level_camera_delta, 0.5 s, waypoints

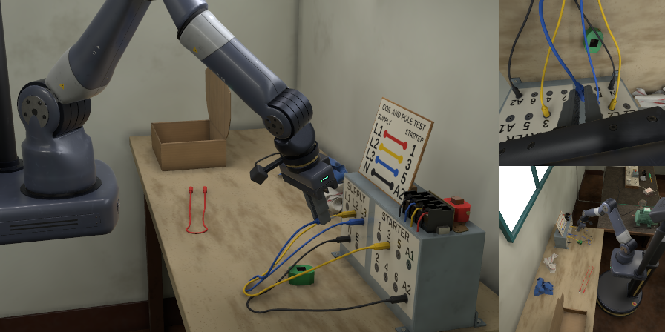R 138 484 1158, 32 92 21, -51 -2 86, 11. Base. Camera 643, 0 32 95, 100 -1 0

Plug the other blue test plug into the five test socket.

R567521409500534500490 B500500500
